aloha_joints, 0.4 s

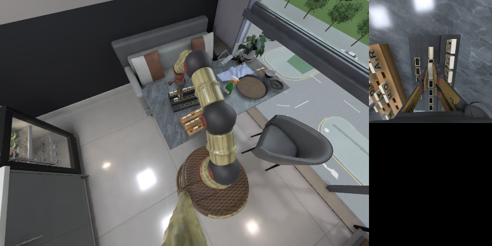R joints 1 43 26 67 0 44 85, 726 -15 127, -1 0 -100, 100 7 -1, 11. Torso joints 255. Base. Camera 41 173 1017, 41 -14 -90, -31 -95 0
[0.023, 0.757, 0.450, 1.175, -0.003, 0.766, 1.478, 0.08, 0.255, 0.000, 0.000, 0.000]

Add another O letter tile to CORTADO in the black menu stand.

[0.024, 0.769, 0.462, 1.173, -0.001, 0.728, 1.519, 0.06, 0.255, 0.000, 0.000, 0.000]
